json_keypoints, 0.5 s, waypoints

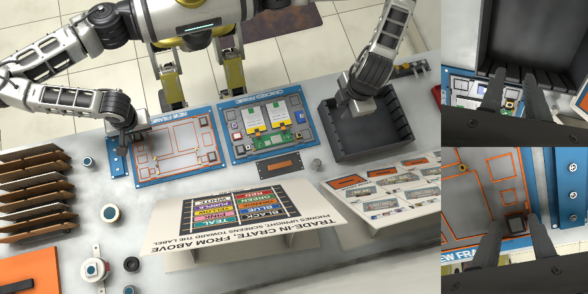R 284 -238 21, 0 0 -100, -1 -100 0, 34. L 381 325 96, 0 0 -100, 100 -1 0, 24. Base. Camera 668 -67 989, -29 5 -96, 25 97 -2
{"right": {"points": [283.9, -237.7, 141.1, 284.1, -210.8, 21.1, 283.6, -265.1, 21.2]}, "left": {"points": [380.7, 324.8, 215.6, 403.1, 324.5, 95.7, 359.1, 324.8, 95.6]}, "base": [0.0, 0.0, 0.000]}

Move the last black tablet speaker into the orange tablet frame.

{"right": {"points": [300.9, -196.1, 165.1, 304.7, -168.6, 45.1, 297.2, -223.3, 45.1]}, "left": {"points": [381.2, 324.0, 215.6, 403.2, 324.6, 95.6, 359.1, 324.7, 95.6]}, "base": [-0.5, -0.1, 0.000]}
